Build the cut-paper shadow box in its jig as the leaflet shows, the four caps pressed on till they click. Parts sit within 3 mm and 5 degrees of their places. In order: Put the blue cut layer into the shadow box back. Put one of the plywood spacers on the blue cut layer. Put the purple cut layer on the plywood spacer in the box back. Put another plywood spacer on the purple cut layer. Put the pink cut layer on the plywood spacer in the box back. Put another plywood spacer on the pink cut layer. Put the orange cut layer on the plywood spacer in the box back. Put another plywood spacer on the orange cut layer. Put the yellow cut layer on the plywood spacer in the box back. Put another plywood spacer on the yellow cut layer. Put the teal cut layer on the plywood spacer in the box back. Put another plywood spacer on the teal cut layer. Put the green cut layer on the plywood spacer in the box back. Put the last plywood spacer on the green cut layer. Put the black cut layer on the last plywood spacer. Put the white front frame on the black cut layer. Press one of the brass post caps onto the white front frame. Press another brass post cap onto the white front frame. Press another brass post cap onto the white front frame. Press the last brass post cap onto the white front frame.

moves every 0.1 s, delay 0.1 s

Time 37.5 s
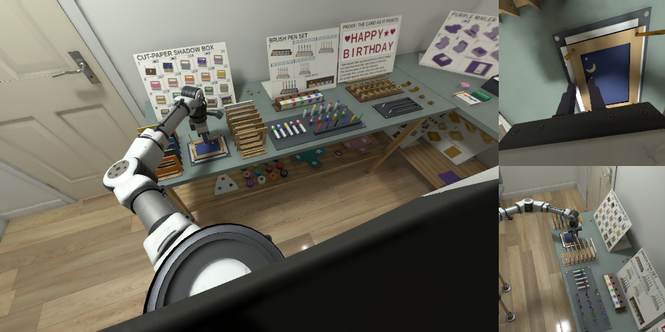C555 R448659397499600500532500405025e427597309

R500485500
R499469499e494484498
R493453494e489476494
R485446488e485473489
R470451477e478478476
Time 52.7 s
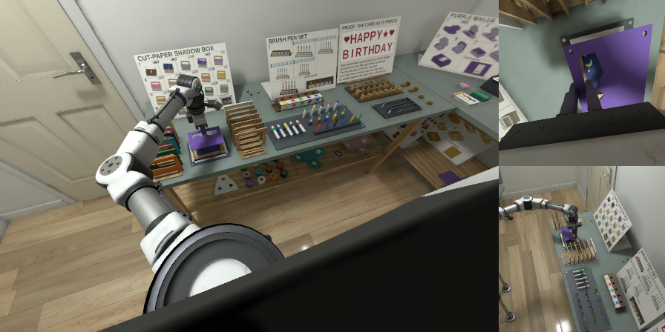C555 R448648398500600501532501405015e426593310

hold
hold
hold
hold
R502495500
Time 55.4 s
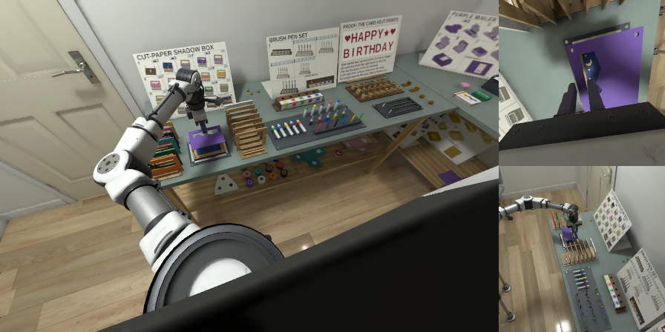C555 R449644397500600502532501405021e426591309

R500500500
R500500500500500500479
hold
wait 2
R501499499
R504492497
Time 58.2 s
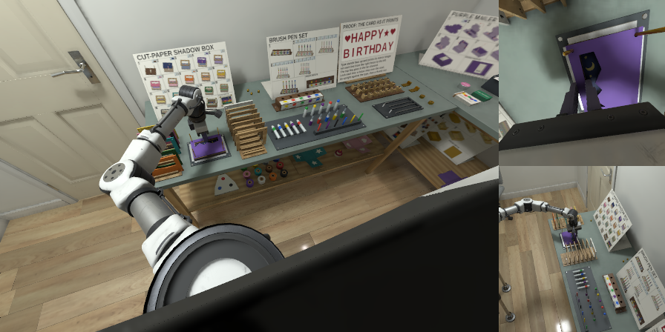C555 R448658397501600504532503405015e426598307

hold
R500500500500500500510
R500500500500500500507
hold
hold
R500498500
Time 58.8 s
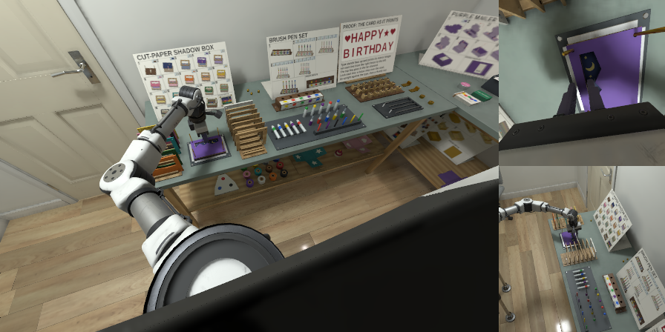C555 R448658397501600504532503405022e426598307

R500487500
R501474500501500500500
R504459498503500501500
R510451495507501502500e488481491
R522458489515502504500e482488480
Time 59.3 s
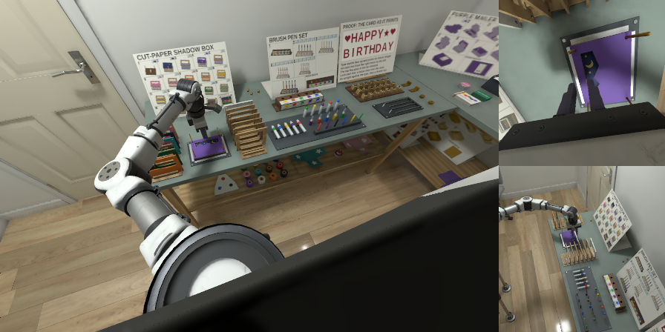C555 R448648397501600505532505405022e424594306

R535471483523502507500
R545479478528502508500
R549478476531503508500
R550477476532504508500
R550478475532504509500
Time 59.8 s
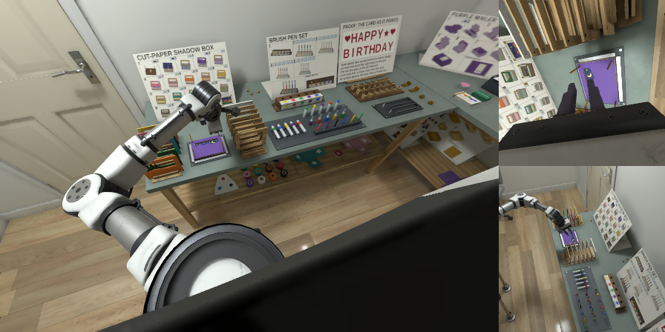C555 R466632388490589544526545415022e415594293

R549482478531502509500
R546488483531501509500
R541500492531499509500e517521519
R536511499532497510500e524525525
R530522506531495509500e533529529
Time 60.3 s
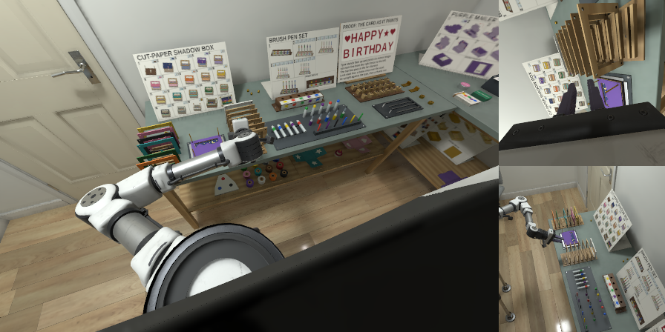C555 R489625379480549585512587452022e418603294

R526528509529493509500
R519525513524494507500
R512518515518496505500
R502509518510498503500
R497503519
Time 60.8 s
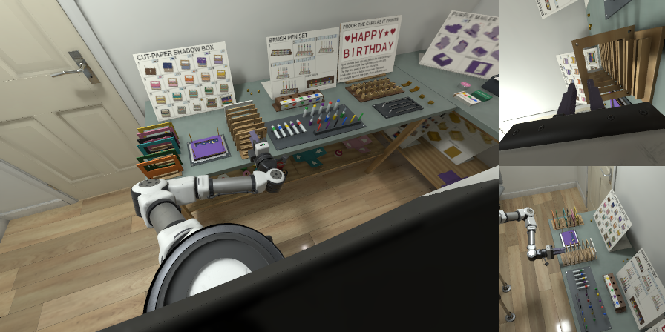C555 R501637385468502595501600498022e435617307

R495499515501500501500
hold
hold
hold
hold
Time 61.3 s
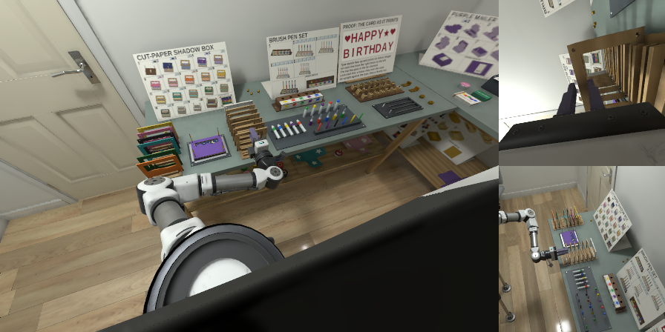C555 R500637389468500595500600500022e435616307

R500501501
R500502502499500500500
hold
hold
hold
R500500500500500500478
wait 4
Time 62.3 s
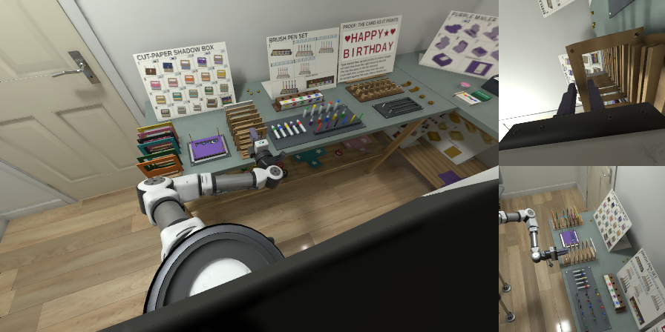C555 R500637390468501595500600499022e435616307

hold
hold
hold
R500494500
R499482500499500499500
R493473499493501495500e486485495
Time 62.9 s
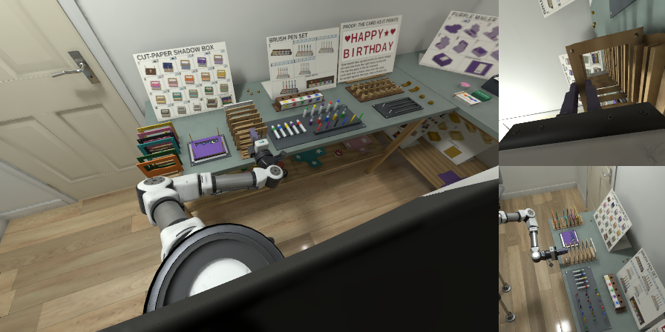C555 R500636390468501595500600499015e435616307

R485471497484503489500e475481485
R478471496477504483500e469480476
R474472495473505480500e469480472
R472477495471505480500e472478473
R471485496469505482500
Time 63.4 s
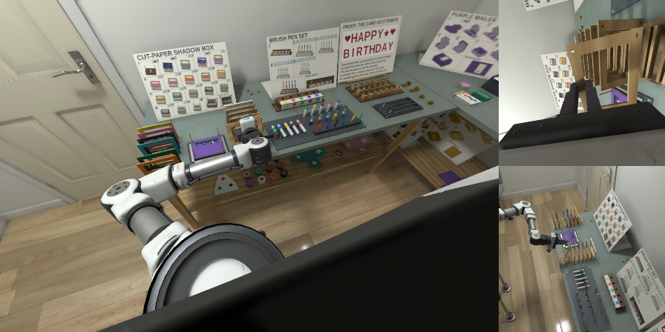C555 R491622388478540589523591465015e424607299

R468495500467504485500
R465507503465503488500
R462518506463503491500
R460527508463504495500
R460532508464504497500
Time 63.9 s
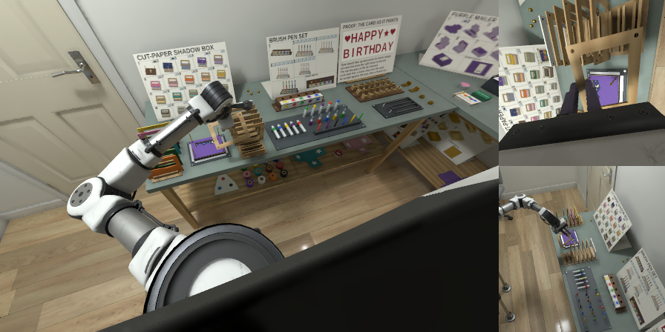C555 R473624390496586550536548420015e416596294

R461534507466503498500
R467529505471503499500
R475521503479502500500
R485512501487501500500
R493506500
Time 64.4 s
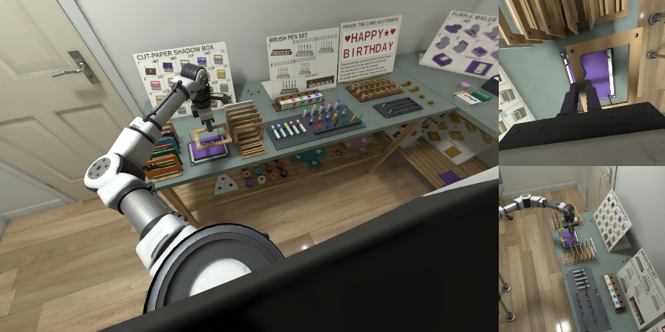C555 R456637392500600503533502406015e423590306

hold
R500500500
hold
R495503504
R485508510
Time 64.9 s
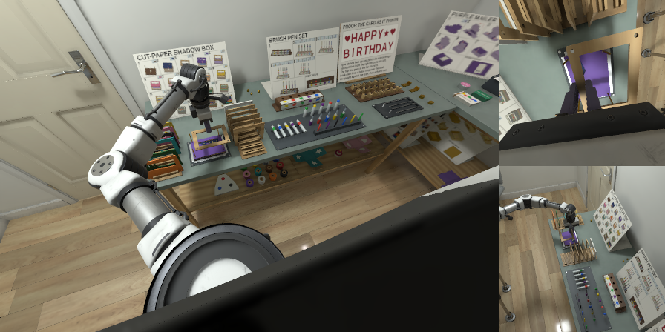C555 R455638392500600500533500405015e424590308

R481511513
R483511511
R490511507
R495511504e501501501
R499516501e501504501
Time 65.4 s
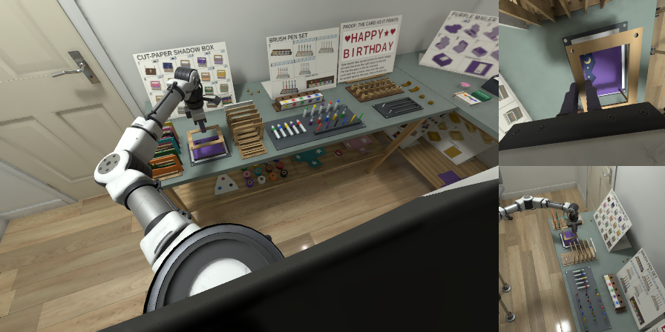C555 R448644397500600500533500405015e426591310

R500524500e501508499
R500531500e502514498
R499530500
R500522500
R501511500
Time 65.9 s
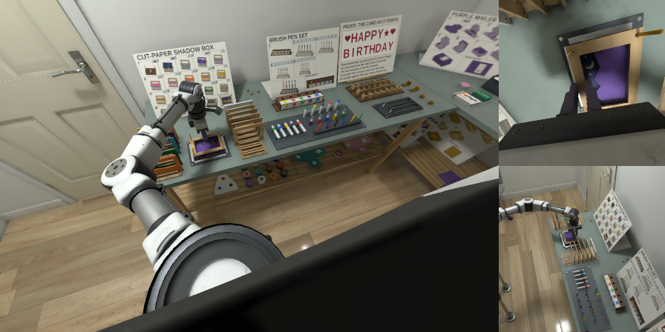C555 R448656397500600500533500405015e427596309

hold
hold
R500501500500500500510
R500501500500500500507
hold
hold
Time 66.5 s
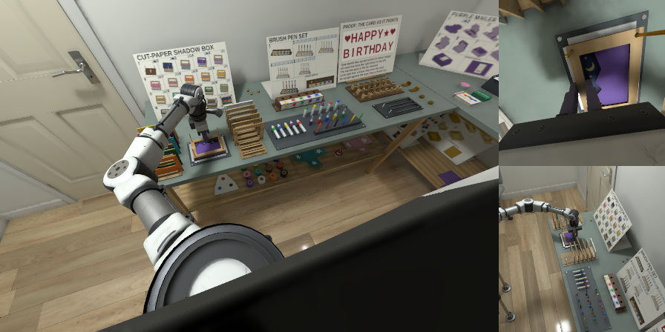C555 R448657397500600500533500405023e427597309

hold
hold
R500492500
R500480500
R496464499
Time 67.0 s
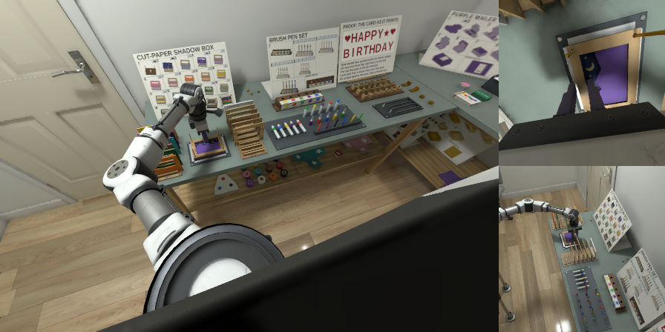C555 R448656397500600500533500405022e427597309

R488452498e492475498
R474450496
R457459493
R445470490
R440477489e487483486
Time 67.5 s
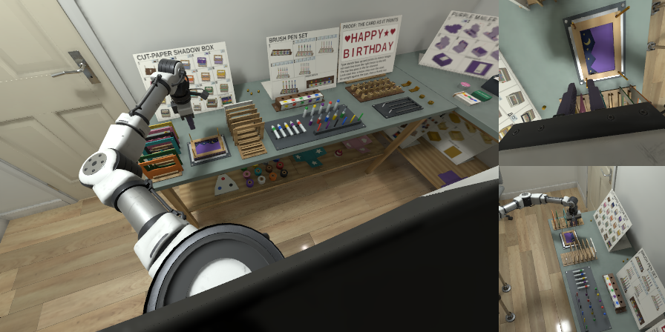C555 R435634395500600500533500405022e423587307

R439485489e489486487
R438496489e492493490
R444508490e495500493
R456516492500500501500e497504495
R472522495e499507498
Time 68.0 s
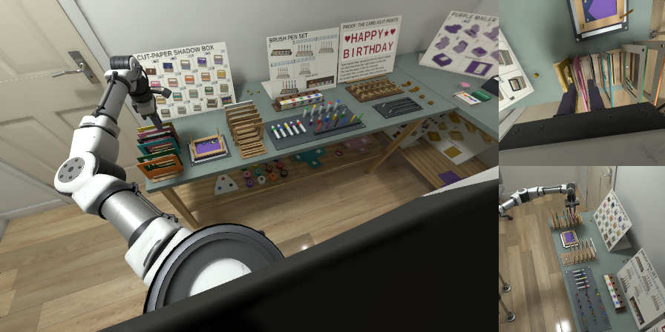C555 R404632389501600500533500405022e418583300

R487525498e500510498
R496519500
R500510500
hold
hold
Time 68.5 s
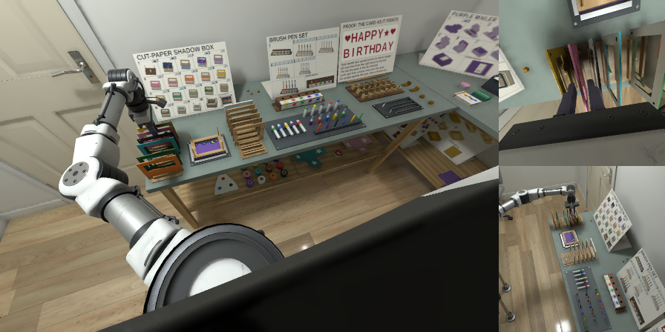C555 R400639388500600500533500405022e418585300

R500500500500500500478
hold
hold
hold
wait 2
R500498500
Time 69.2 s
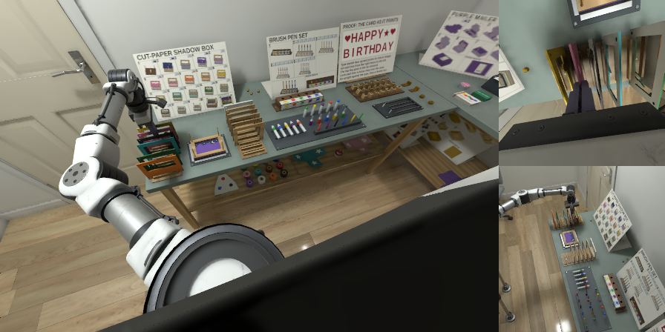C555 R400639388500600500533500405002e418585300

R502489500
R505478501
R515467505
R527460509
R537455512e507478512
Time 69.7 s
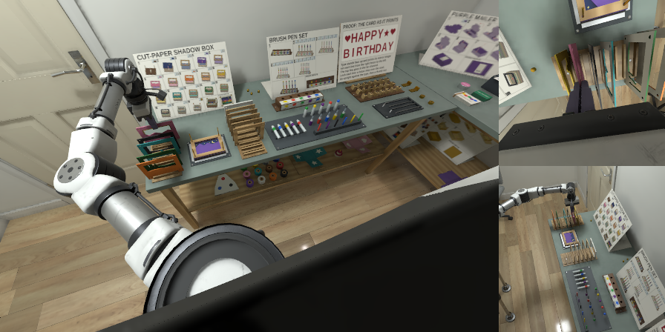C555 R404629390500600500533500406002e418582300

R541454512e508476512
R547458506502501500500e504482507
R553468499503501500500e499490498
R557483488506500501500
R559495479508500502500
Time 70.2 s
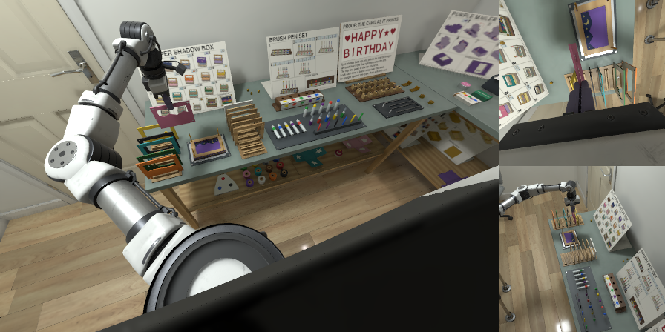C555 R428610393499600504532504405002e420573304

R560505472509500502500
R561507471509500502500e490513483
R561509472508500502500e494512489
R561511473508500501500e499510497
R561516478508500501500
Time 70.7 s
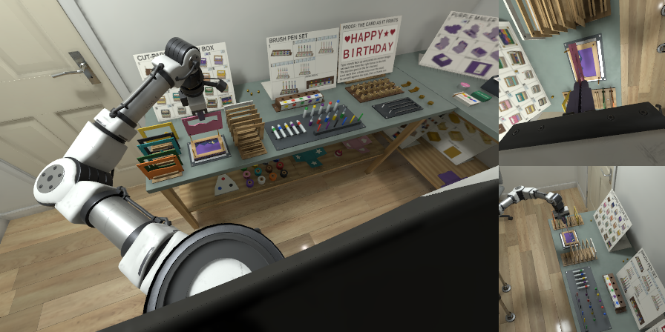C555 R462613378493598521531522408002e414580295

R561520485508500502500
R560527496507500502500
R557532504507500501500
R552535511506500501500e524514530
R546534513505500501500e526513529
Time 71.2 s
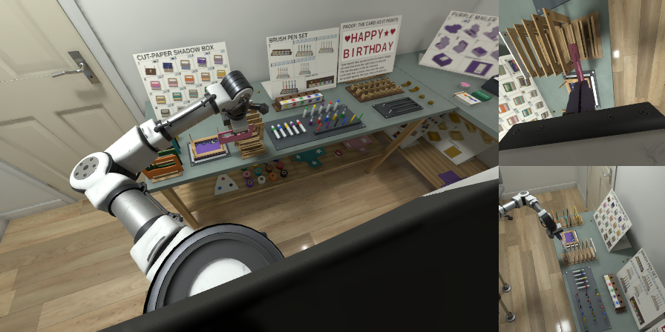C555 R491627377490594534531535411002e423587307

R536528512503500501500e523510524
R525519508503500500500
R512510505
R504503502
hold
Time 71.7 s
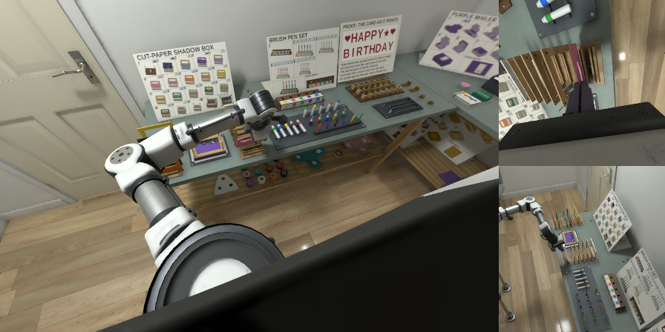C555 R502636381489592537530539413002e430591314

hold
R501503500499500501500
R501506500499500502500
R501507500
R500505500
R500503499499500500500
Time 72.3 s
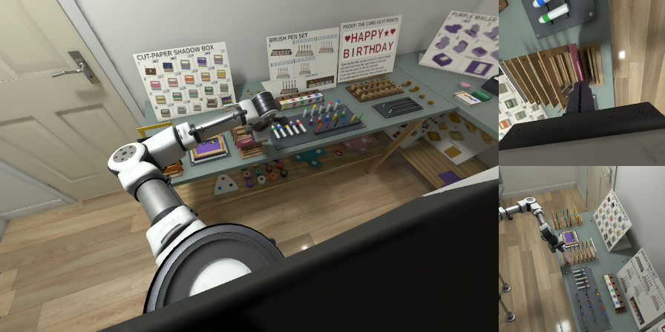C555 R502637381487592537529539413002e431591315

R500502500497500499500
R498500505491500497500
R496499510485500495500
R495500514482500494500
R496502514482500494500
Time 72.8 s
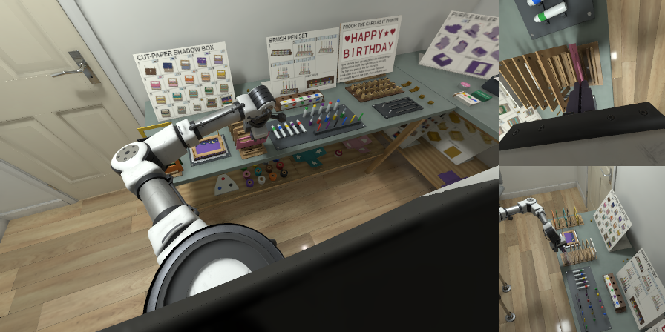C555 R501638383491596526531527409002e433592316

R496505513484500494500
R497507511486500495500
R498505507492500497500
R499502503497500499500
hold
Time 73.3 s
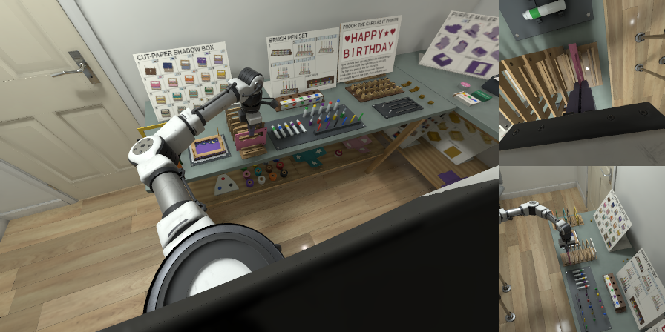C555 R500640388500600500532500405002e440592322

hold
R500502500500500500520
Re498497499
hold
hold
hold
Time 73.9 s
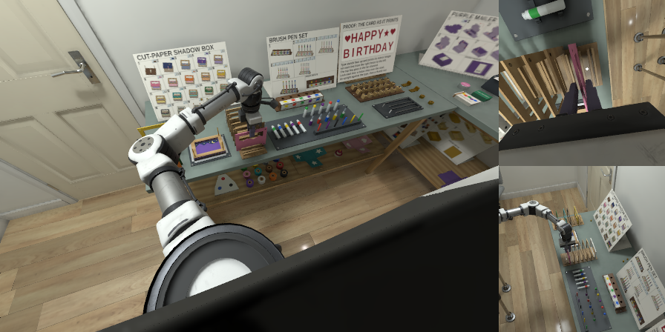C555 R500640389500600499532499405022e440591322

hold
R500497500
R499486500
R500475500503500500500
R503475498513501501500
R506483497524502503500
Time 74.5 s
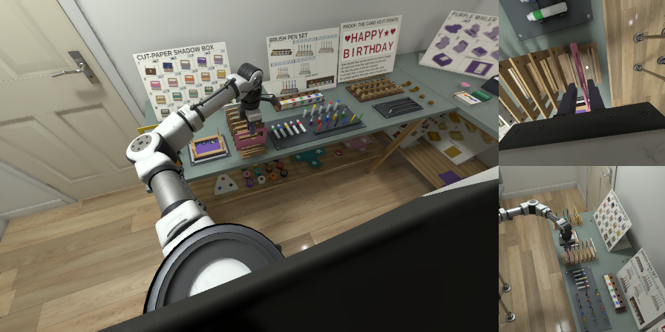C555 R500635389500600501532501405022e439589322

R509491496532502504500e476501479
R510495495535503504500
R510496494535503505500
R509498494535502506500
R507501496534500508500
